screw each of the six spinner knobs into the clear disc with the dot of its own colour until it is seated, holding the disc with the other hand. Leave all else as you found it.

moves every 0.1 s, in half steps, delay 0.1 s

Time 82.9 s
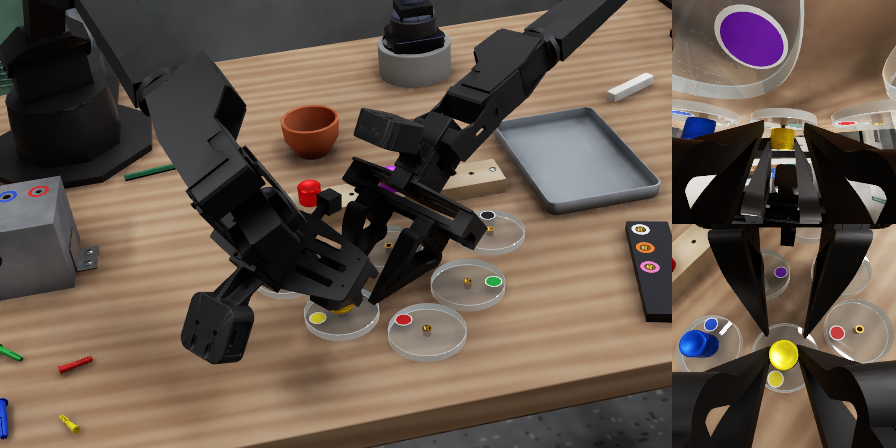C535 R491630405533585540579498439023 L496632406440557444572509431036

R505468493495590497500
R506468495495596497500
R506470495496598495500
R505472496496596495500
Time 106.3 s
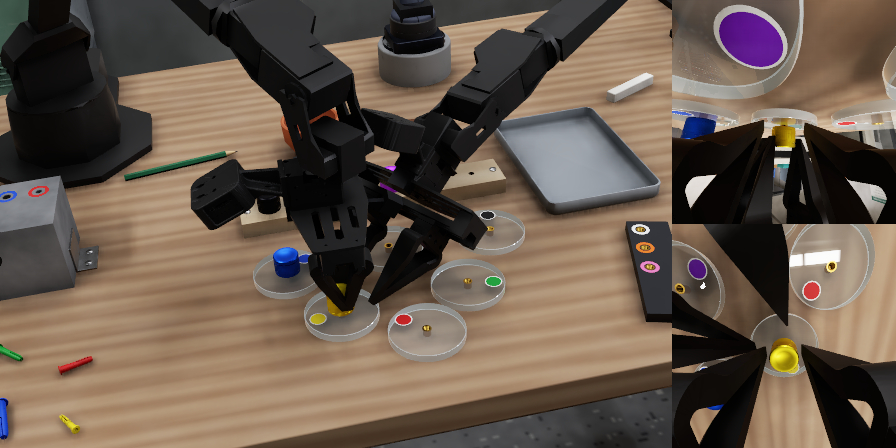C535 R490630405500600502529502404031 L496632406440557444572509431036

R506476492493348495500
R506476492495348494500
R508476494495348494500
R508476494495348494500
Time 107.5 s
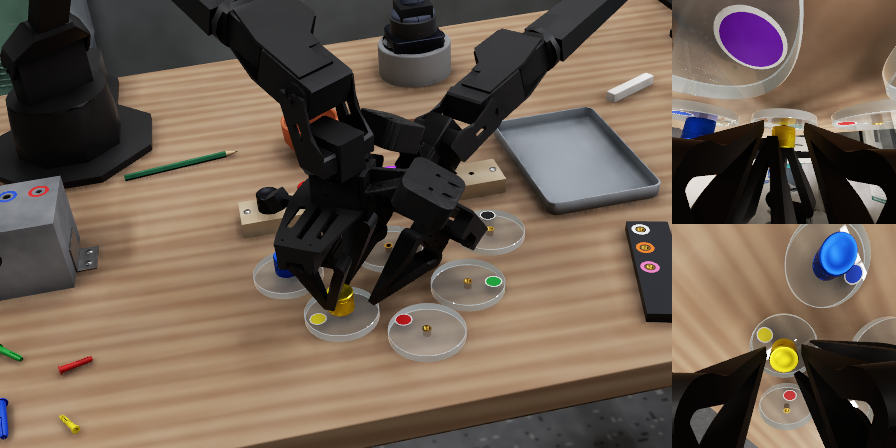C535 R490630405500600502524498597031 L496632406440557444572509431036

hold
R508476491495546497468
R508476491495596497500
R508476491496636498500
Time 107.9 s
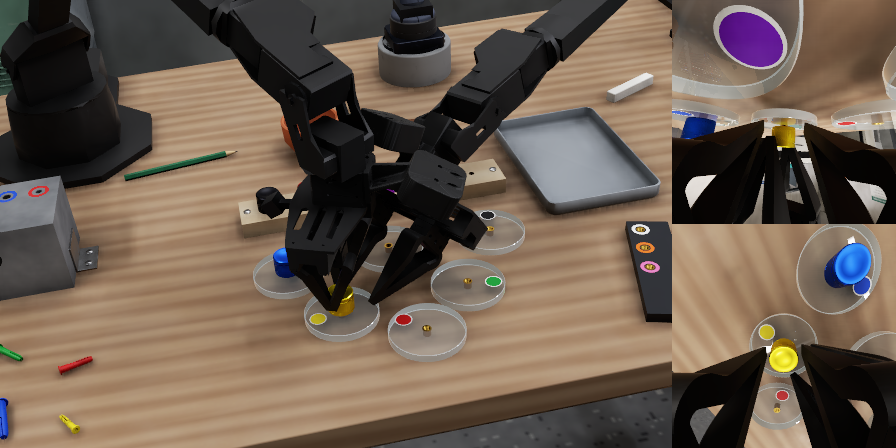C535 R490630405500600502531498595027 L496632406440557444572509431036

R508478491496648498500
R508476491496652498500
R506476492496652498500
R506476492496652498500
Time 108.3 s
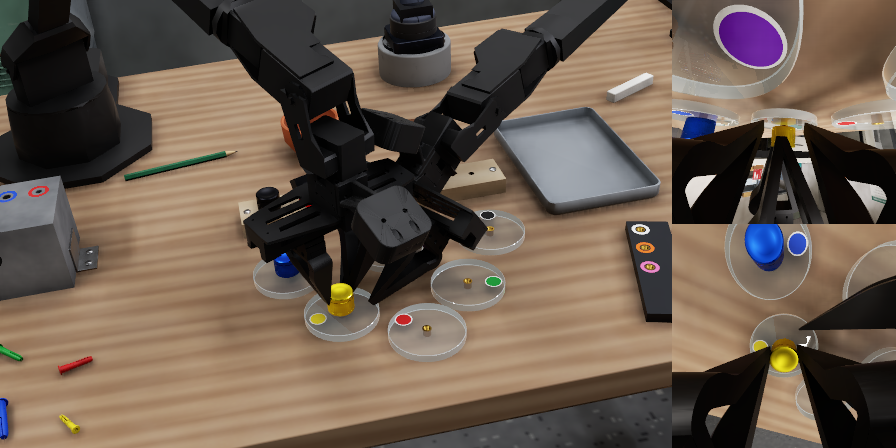C535 R490630405500600502587499550024 L496632406440557444572509431036

R505478491496652498500
R505478491496654498500
R505478491496654498500
R505478491496654498500
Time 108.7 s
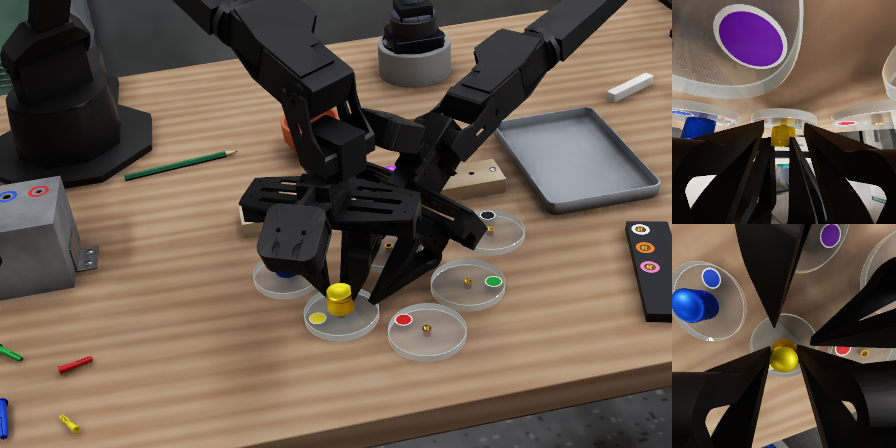C535 R490630405500600502589501455024 L496632406440557444572509431036

R505478491496652498500
R504478492496652498500
R504478492497652497500
R505478493497652497500
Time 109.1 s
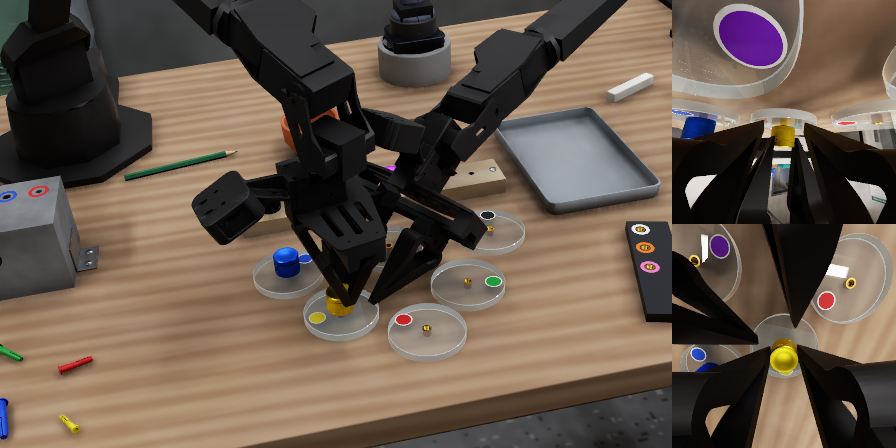C535 R490630405500600502522502403024 L496631406440557444572509431036

R505478493497646497500
R505478493497606497500
hold
hold
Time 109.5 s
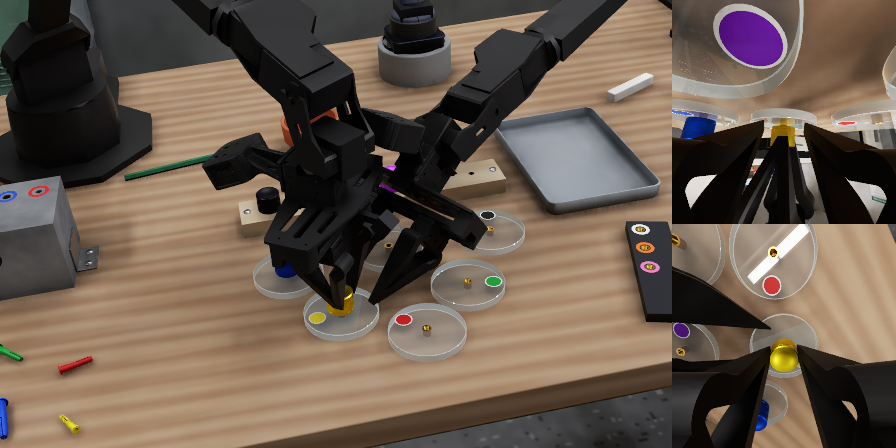C535 R490630405500600502454502411023 L496631406440557444572509431036

hold
R505478493496454495510
R505478493495406494508
R505478493495366494500
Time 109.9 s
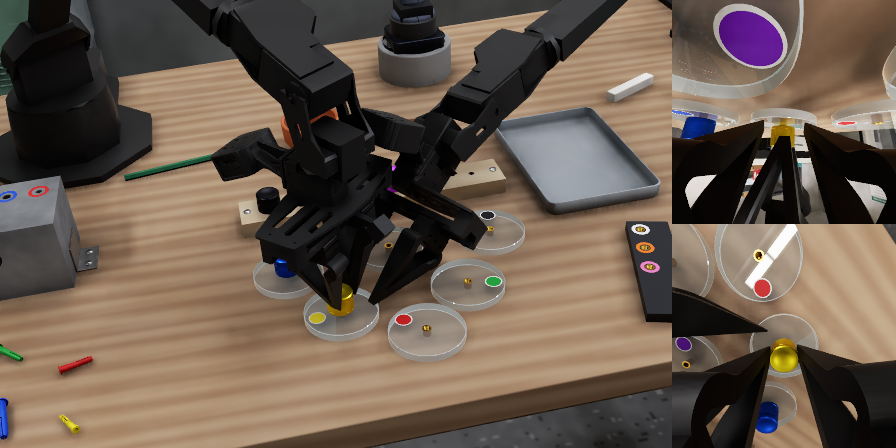C535 R490630405500600502458502409032 L496632406440557444572509431036

R505478493495352494500
R505476493495348494500
R505476493495348494500
R505476493493348495500
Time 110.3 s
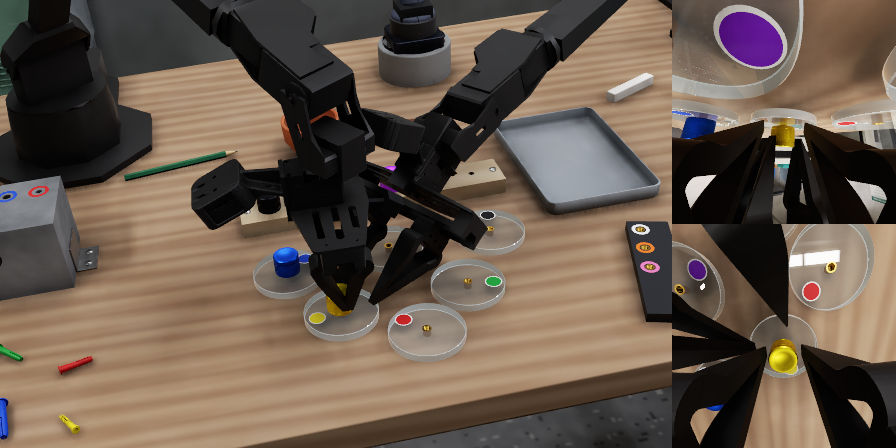C535 R490630405500600502529502404031 L496632406440557444572509431036

R504476492493348495500
R504476492493348495500
R505476493493348495500
R505476493495348494500
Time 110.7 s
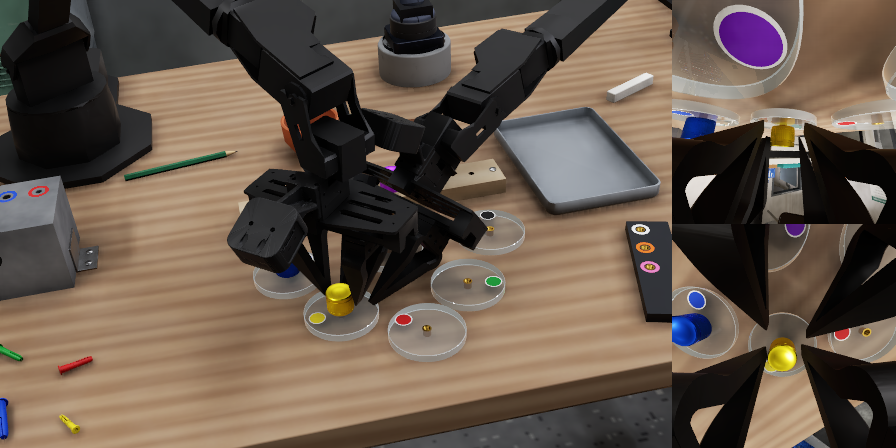C535 R490630405500600502592501461031 L496632406440557444572509431036

R505476493495348494500
R505476493495348494500
R505476493493348495500
R505476493493348495500
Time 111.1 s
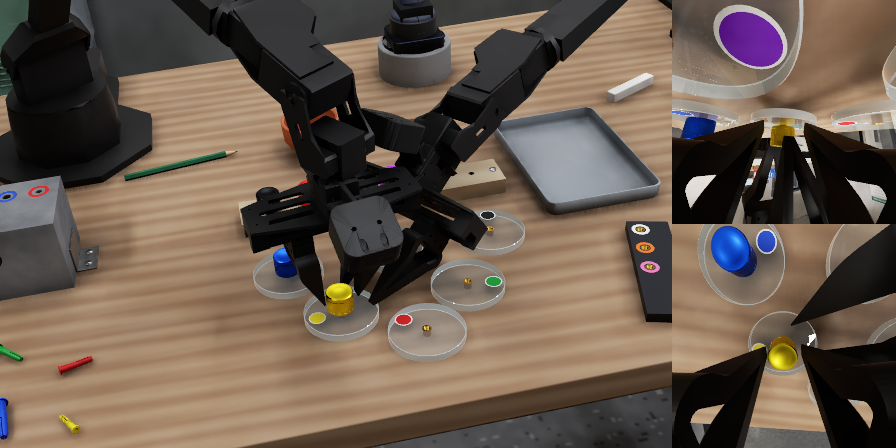C535 R490630405500600502589499547031 L496632406440557444572509431036

R505476493493356495500
R505476493495396497500
R506476495496444495500
hold
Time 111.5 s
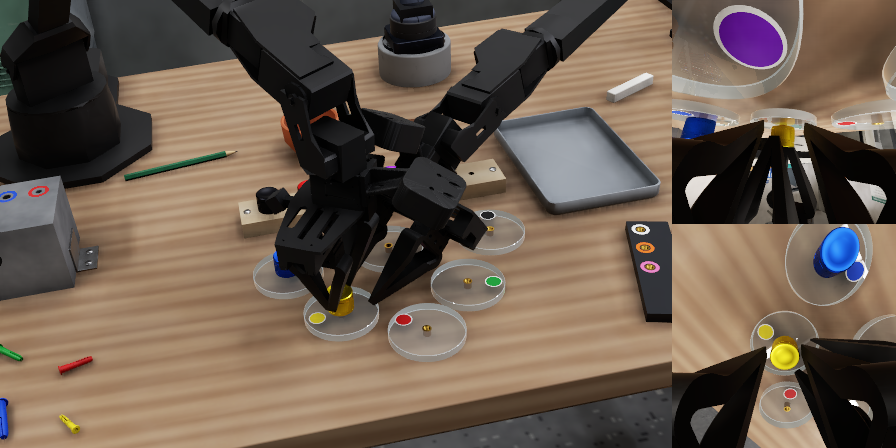C535 R490630405500600502528498596031 L496632406440557444572509431036

hold
R506476492496546495469
R506478492496596498500
R506478492496636498500
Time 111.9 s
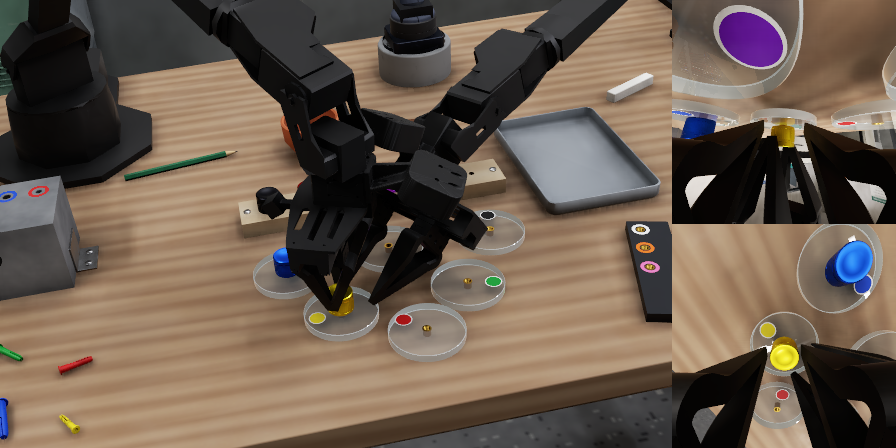C535 R490630405500600502524498597026 L496632406440557444572509431036

R506478492496650498500
R506478492496652498500
R506478492497652497500
R506478492497652497500
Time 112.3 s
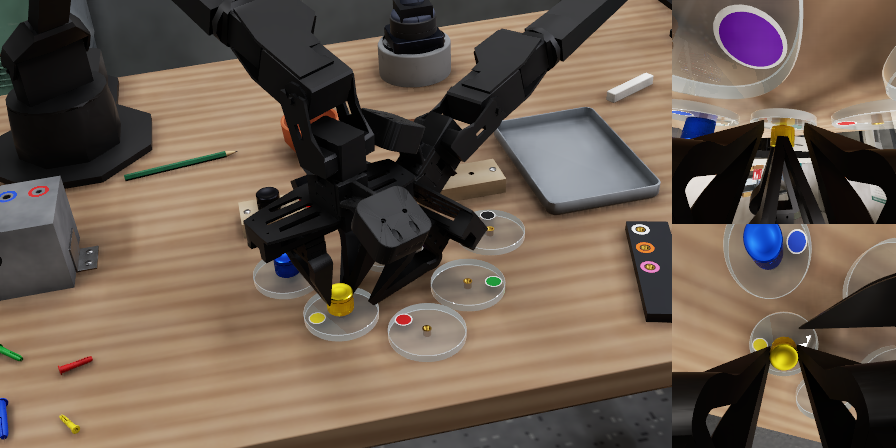C535 R490630405500600502592500540023 L496632406440557444572509431036

R506478492497652497500
R508478494497652497500
R508478494497654497500
R508478494497654497500
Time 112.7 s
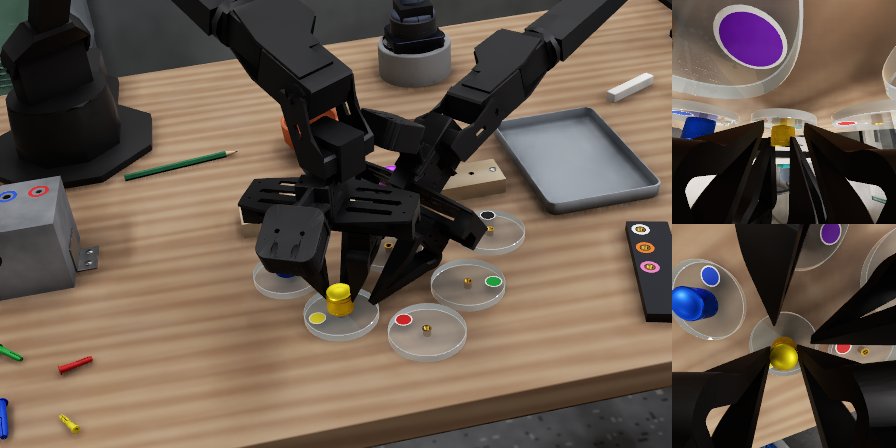C535 R490630405500600502594501465023 L496632406440557444572509431036

R508478494497654497500
R508480494497652497500
R508480494497652497500
R508480494497652497500
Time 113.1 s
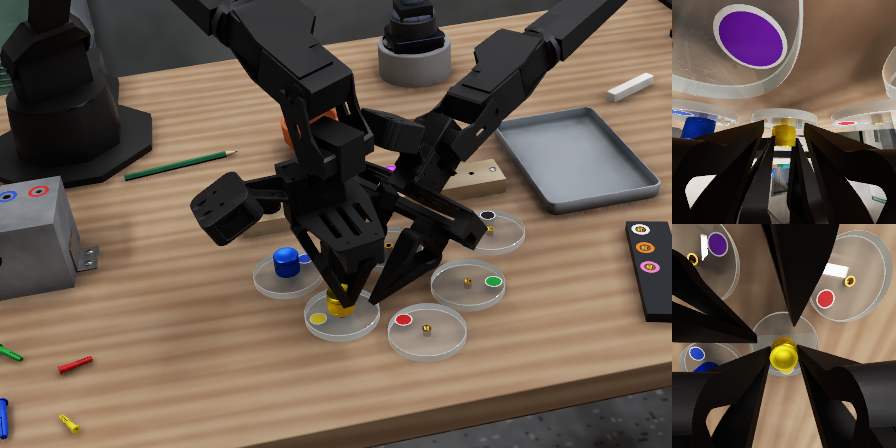C535 R490631405500600502522502402023 L496632406440557444572509431036

R508480494497646497500
R506478495497604497500
R506478495496556495500
hold
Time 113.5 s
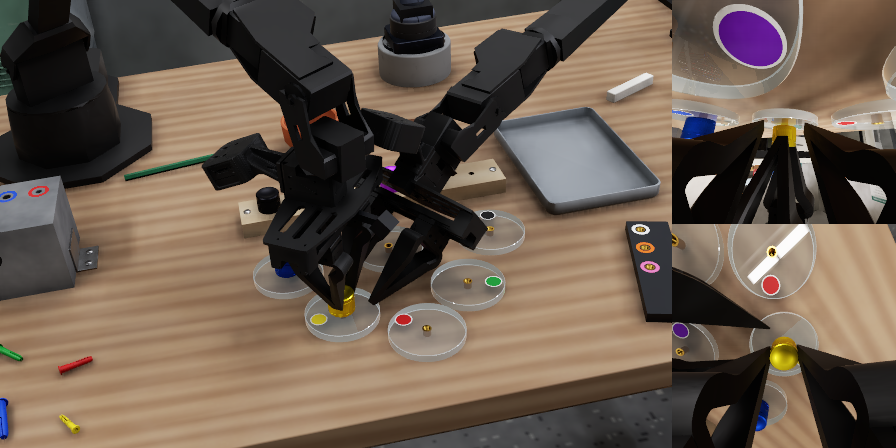C535 R490631405500600502454502411023 L496631406440557444572509431036

hold
R506478492496454495510
R506478492495404494508
R506478492495366494500
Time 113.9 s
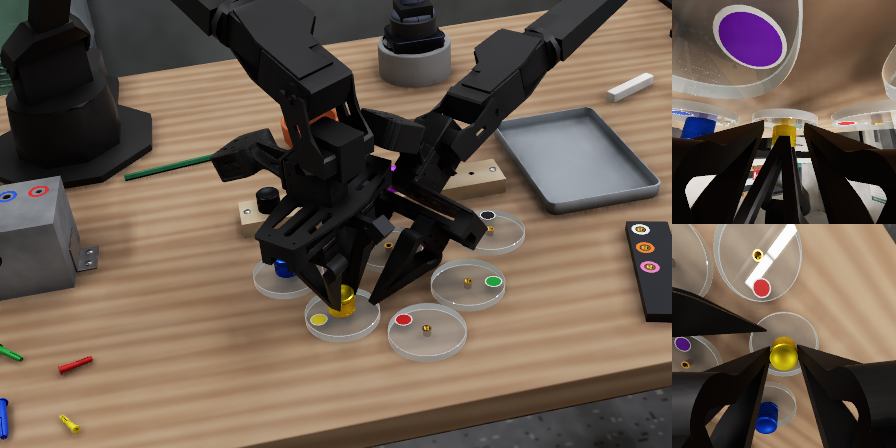C535 R490631405500600502458502409033 L496632406440557444572509431036

R506478492495352494500
R506478492495350494500
R506478492495348494500
R506478492493348495500
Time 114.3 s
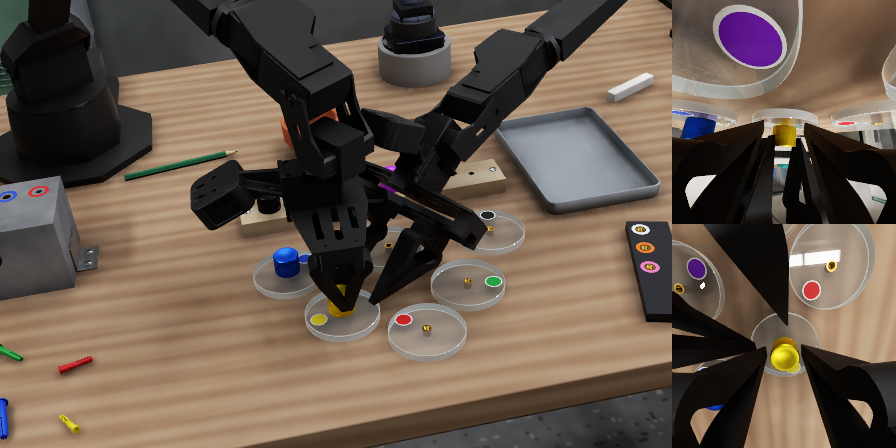C535 R490631405500600502529502404031 L496632406440557444572509431036

R506476492493348495500
R506476492493348495500
R506476492495346494500
R508476494495348494500
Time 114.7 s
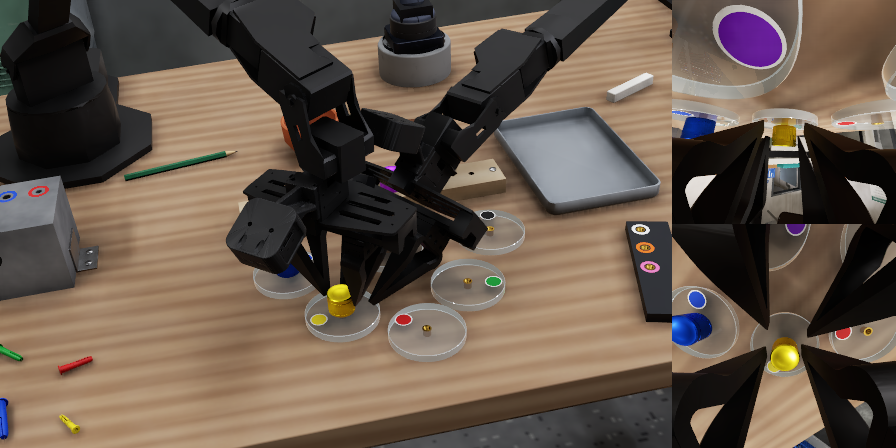C535 R490631405500600502592501461031 L496632406440557444572509431036

R508476494495348494500
R508476494495348494500
R508476494495348494500
R508476494495348494500
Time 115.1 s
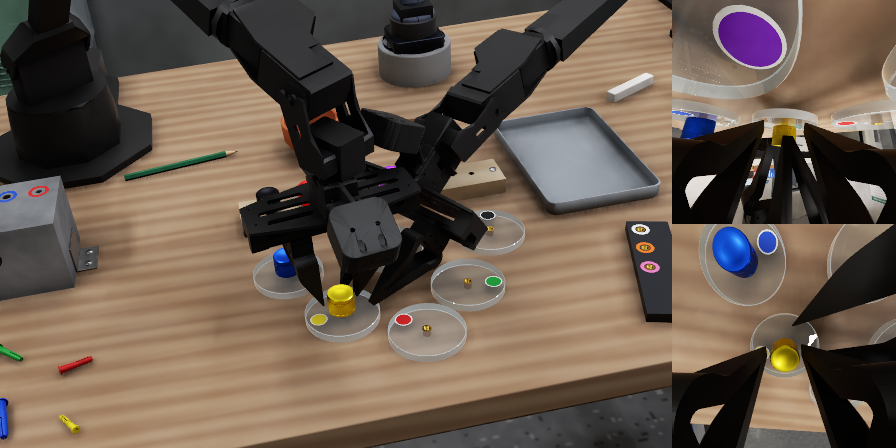C535 R490631405500600502589499546031 L496632406440557444572509431036

R508476494495356494500
R508476494495396494500
hold
hold
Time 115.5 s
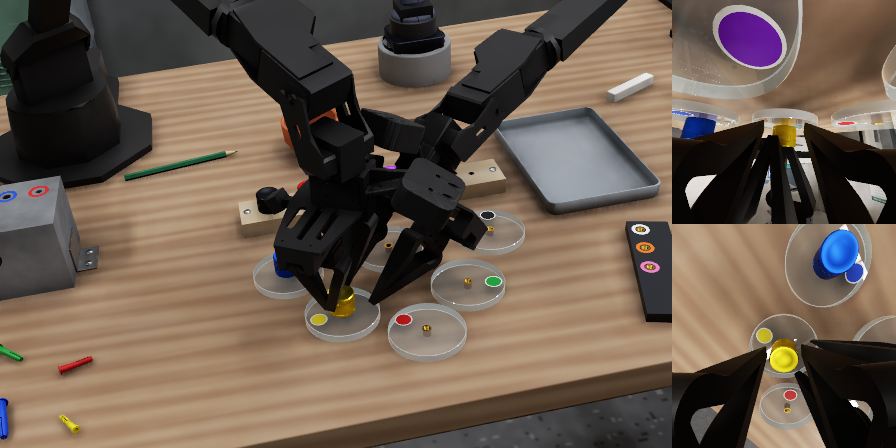C535 R490631405500600502528498596031 L496632406440557444572509431036

R508476494495494497500
hold
hold
R508478494496546495469
R508478494496596495500
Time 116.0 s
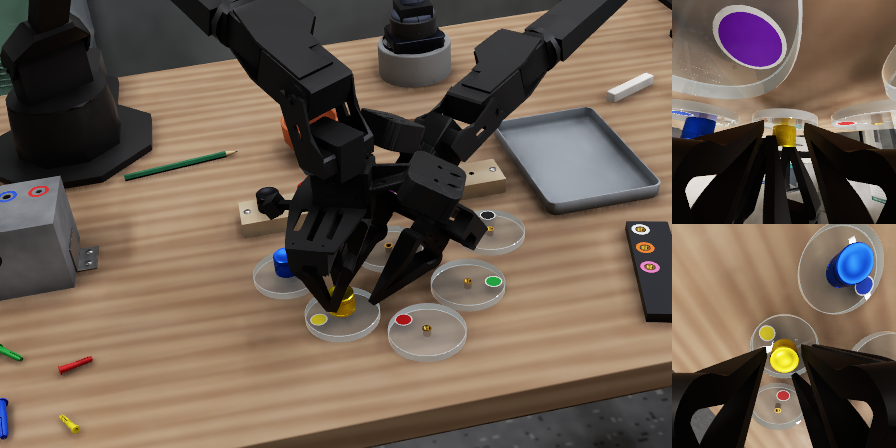C535 R490631405500600502520498598031 L496632406440557444572509431036

R508478494497636497500
R508478494497648497500
R506478495497652497500
R506478495497652497500
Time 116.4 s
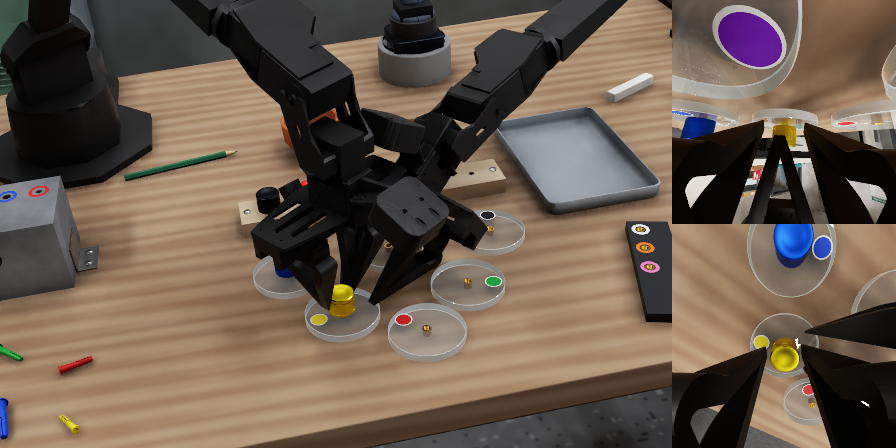C535 R490631405500600502574499567031 L496632406440557444572509431036

R506478495497652497500
R505478493499652498500
R505478493499654498500
R505478493499654498500
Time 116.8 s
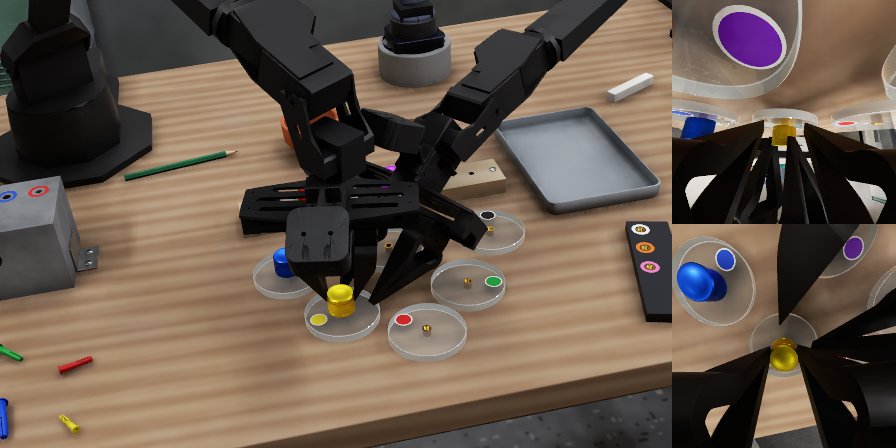C535 R490631405500600502599500486024 L496632406440557444572509431036

R505478493497652500500
R505478493496652498500
R506478492496652498500
R506480492496652498500
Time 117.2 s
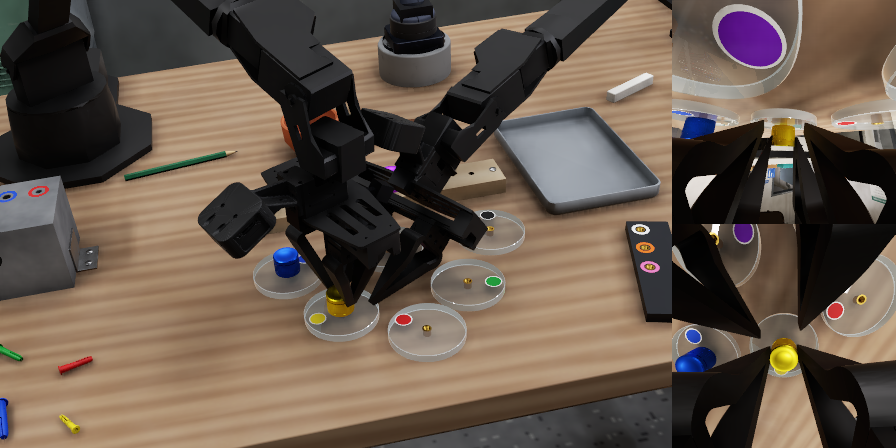C535 R490631405500600502552502415024 L496632406440557444572509431036

R506480492497652497500
R505480493497646497500
R505480493497604497500
R505480493497558497500
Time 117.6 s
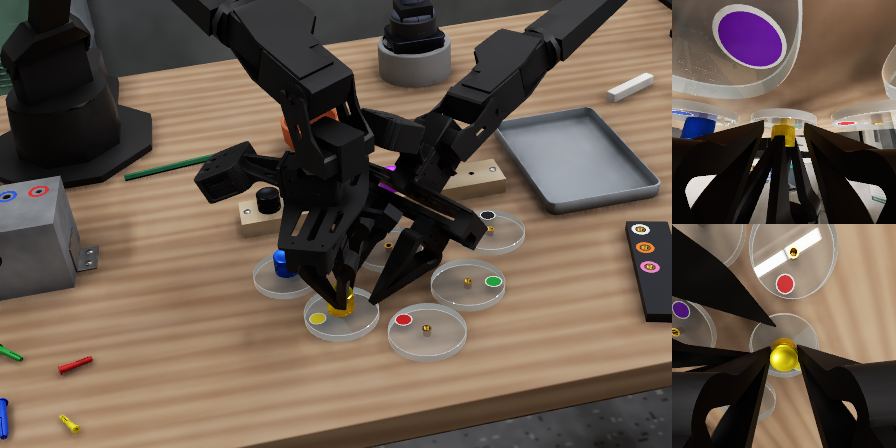C535 R490631405500600502469502405024 L496632406440557444572509431036

hold
hold
R505480493496454495510
R505478493496404495508
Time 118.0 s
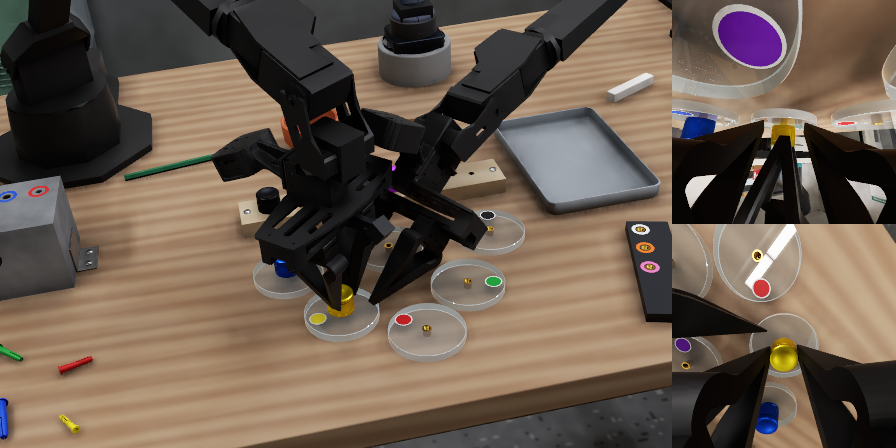C535 R490631405500600502447502415024 L496632406440557444572509431036

R505480493495364494500
R505480493495352494500
R506478492495350494500
R505478493495348494500
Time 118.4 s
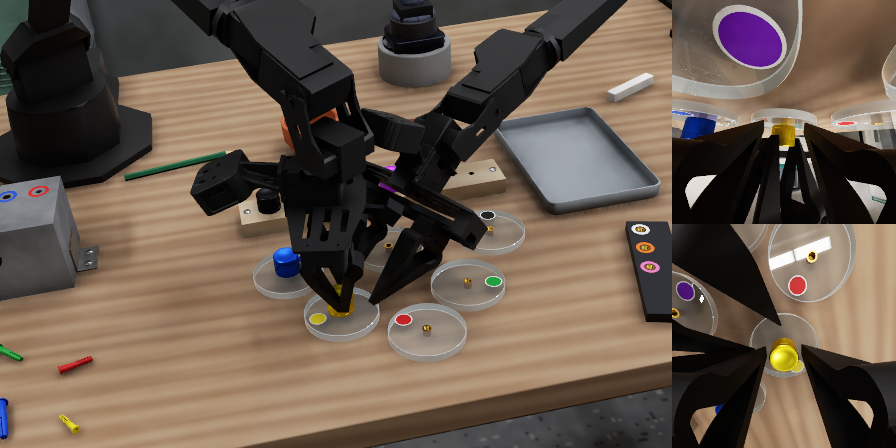C535 R490631405500600502508502400032 L496632406440557444572509431036

R505478493495348494500
R505478493495348494500
R505478493493348495500
R505478493493348495500
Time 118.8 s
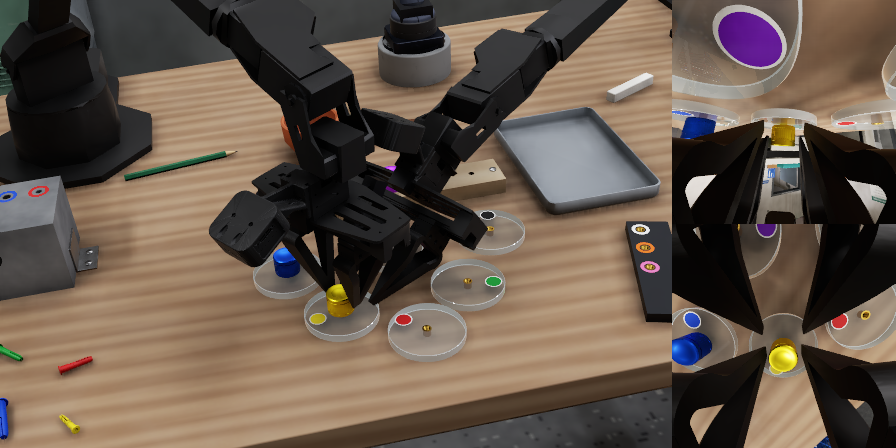C535 R490631405500600502582501442032 L496632406440557444572509431036

R505478493493348495500
R505478493495348497500
R506478495496348495500
R506478495496348495500
